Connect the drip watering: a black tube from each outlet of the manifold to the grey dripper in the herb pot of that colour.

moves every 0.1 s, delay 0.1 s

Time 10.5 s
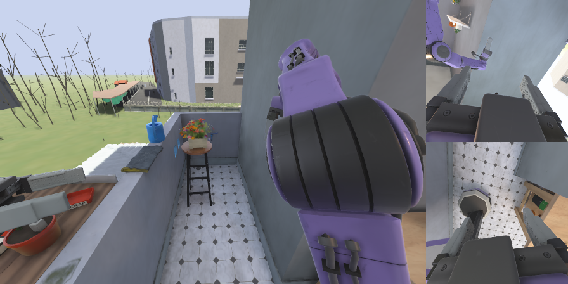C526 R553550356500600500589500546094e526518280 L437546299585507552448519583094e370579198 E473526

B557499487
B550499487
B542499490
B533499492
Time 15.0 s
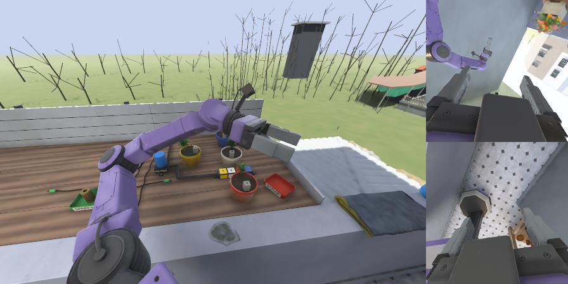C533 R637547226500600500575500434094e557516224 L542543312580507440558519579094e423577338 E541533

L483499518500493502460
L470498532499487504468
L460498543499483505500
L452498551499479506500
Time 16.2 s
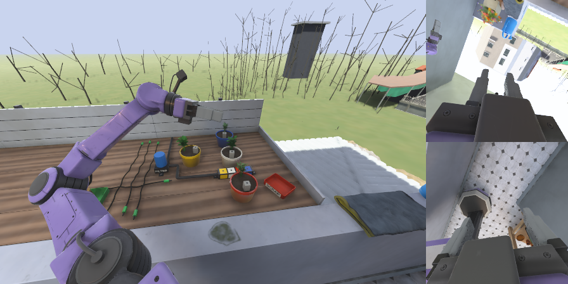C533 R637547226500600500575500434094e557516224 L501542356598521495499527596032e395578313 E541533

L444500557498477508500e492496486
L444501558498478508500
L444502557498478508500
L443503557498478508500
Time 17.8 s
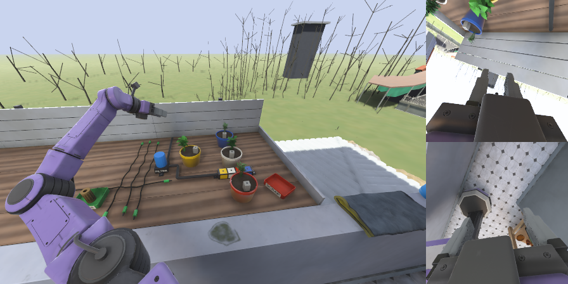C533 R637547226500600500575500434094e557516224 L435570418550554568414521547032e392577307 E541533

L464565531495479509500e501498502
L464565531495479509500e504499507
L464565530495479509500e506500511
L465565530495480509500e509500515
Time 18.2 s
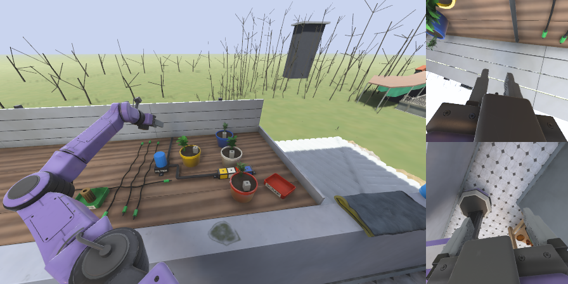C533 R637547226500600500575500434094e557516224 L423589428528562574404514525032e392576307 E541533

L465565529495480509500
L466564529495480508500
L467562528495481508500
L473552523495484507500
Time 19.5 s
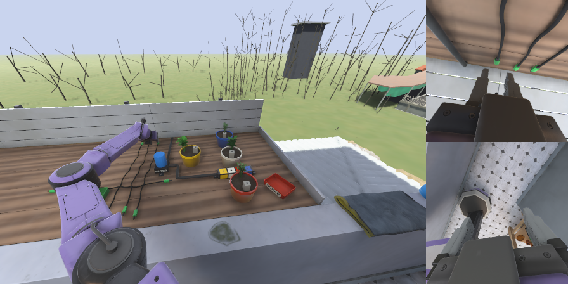C533 R637547226500600500575500434094e557516224 L404623443492571570401500489032e401580321 E541533

L501500500
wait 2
L500505507
L499510515500499500500
L498517524
L498522530500498500500
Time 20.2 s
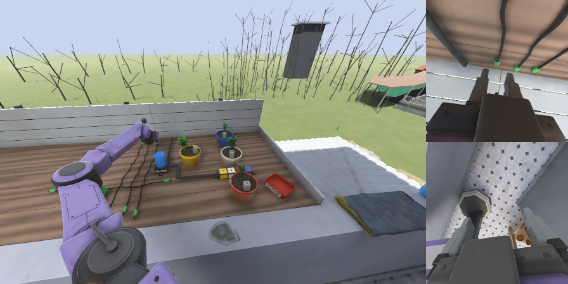C533 R637547226500600500575500434094e557516224 L404625446492571570401500488032e404581324 E541533

L498525527
L498524522
L498521513
L499516508
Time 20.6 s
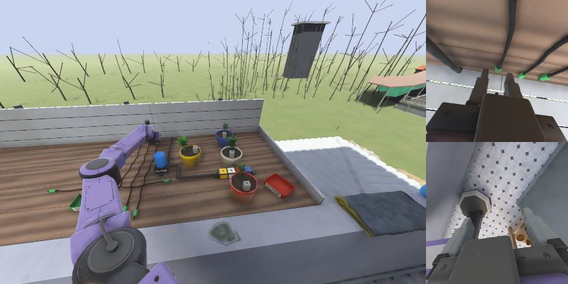C533 R637547226500600500575500434094e557516223 L403632453491571570401500487032e414585332 E541533

L499510504
hold
hold
L499502500500500500468
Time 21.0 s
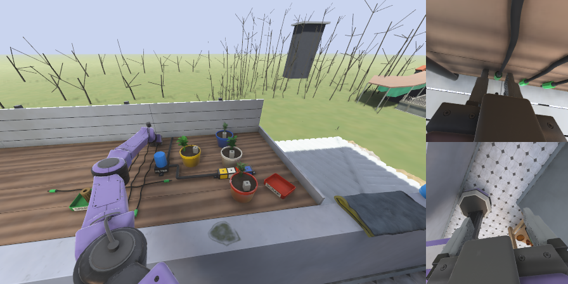C533 R637547226500600500575500434094e557516224 L403635455491571570401500487032e416586334 E541533

hold
hold
L501502501
hold
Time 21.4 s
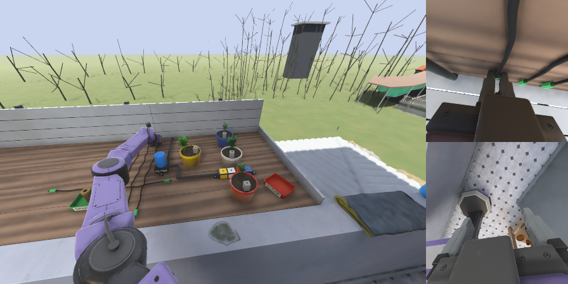C533 R637547226500600500575500434094e557516224 L403635455491570570401500487012e416586334 E541533

hold
hold
L502490500499500500500
L505478499498500501500
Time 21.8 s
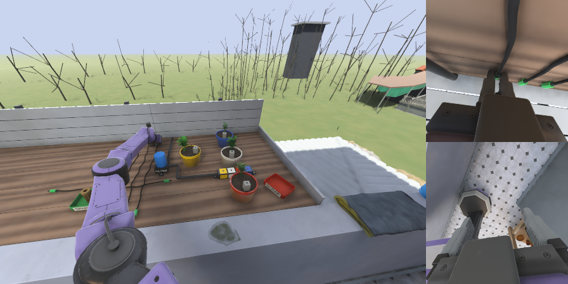C533 R637547226500600500575500434094e557516224 L403635455491571570401500487012e416586334 E541533

L514463494495502504500
L524453486492504508500
L535447479489507513500
L541445476487508516500
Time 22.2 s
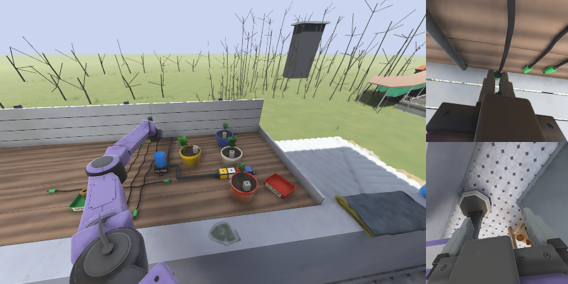C533 R637547226500600500575500434094e557516224 L408625453489574566401495489012e414583332 E541533

L544445475486510517500
L546446475486511518500
L547446475487513518500
L547448474488515518500
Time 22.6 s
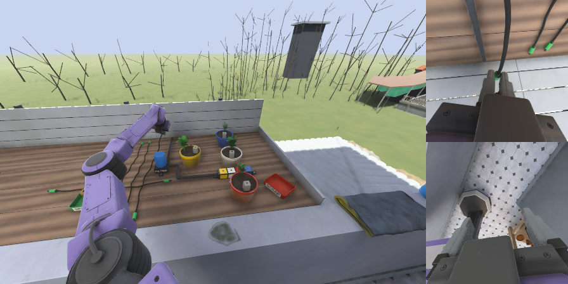C533 R637547226500600500575500434094e557516224 L421608445481580557403476502012e414579333 E541533

L547451474490516518500e516489510
L547456475490517518500
L548461476491518517500
L549466476491518517500
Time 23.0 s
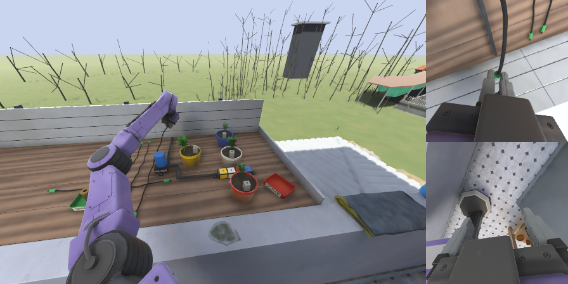C533 R637547226500600500575500434094e557516224 L437591437474582551413457525012e420574336 E541533

L549472476492519516500
L549477476492520516500
L549482476493520515500
L549486476493521514500
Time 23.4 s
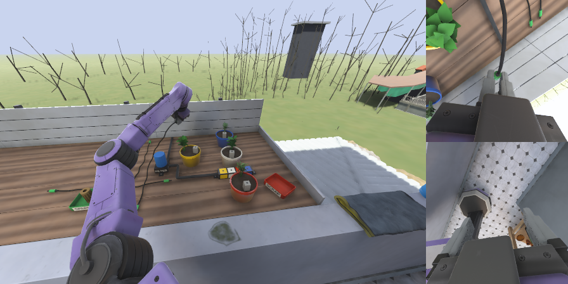C533 R637547226500600500575500434094e557516224 L451584430471582550427447543012e424571337 E541533

L549491476493521513500
L549495476493521513500
L549498476493521513500
L550499476493522513500e518493506
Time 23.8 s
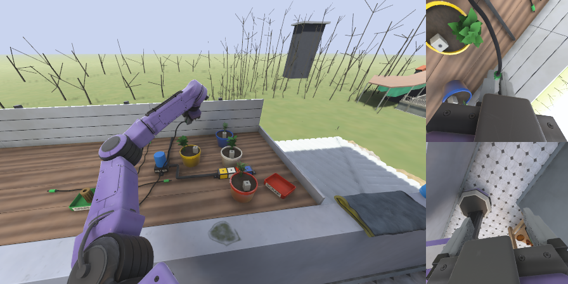C533 R637547226500600500575500434094e557516224 L466581423470581551447442562012e428567339 E541533

L550500476492522513500
L550500476492522512500
L550500476492521512500
L550500476492521512500
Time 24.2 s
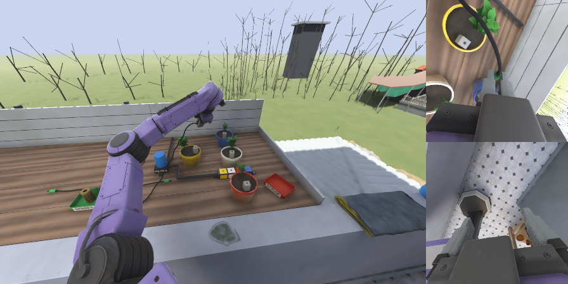C533 R637547226500600500575500434094e557516224 L484581415471581551475442578012e435564341 E541533

L550500476491521513500
L550500475491521513500
L550500475491520513500
L551500475491520513500
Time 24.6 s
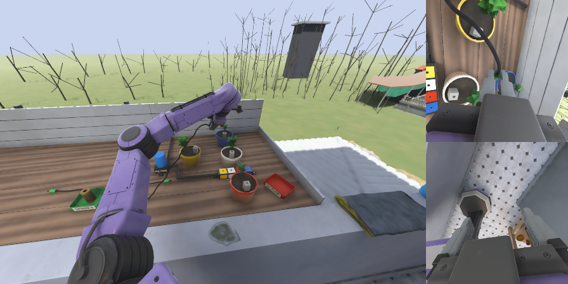C533 R637547226500600500575500434094e557516224 L498581408471582550499447585012e442561341 E541533

L551500474490519514500e542487499
L551500474490518515500
L550502474490517516500
L549506475490517517500
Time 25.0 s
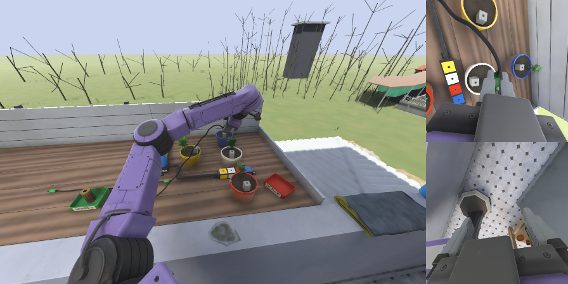C533 R637547226500600500575500434094e557516224 L514581400469582547524459588012e455556341 E541533

L548513476490516518500
L546521476490515518500
L543532477491514519500
L540542479491513520500
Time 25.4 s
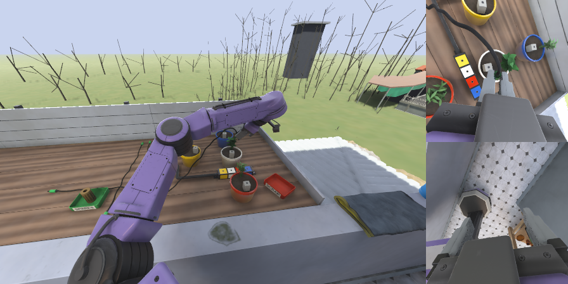C533 R637547226500600500575500434094e557516224 L531587392459580544548478585012e476553337 E541533

L534551482492511520500
L528556485494508518500
L521552488496506515500
L515543491497504511500
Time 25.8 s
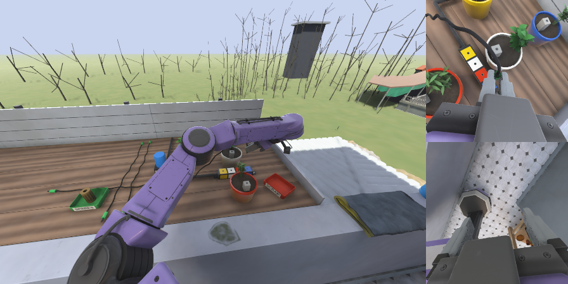C533 R637547226500600500575500434094e556516224 L540601387449574543558494581012e488558334 E541533

L508527495
L504514497499501503500
L501504499
hold
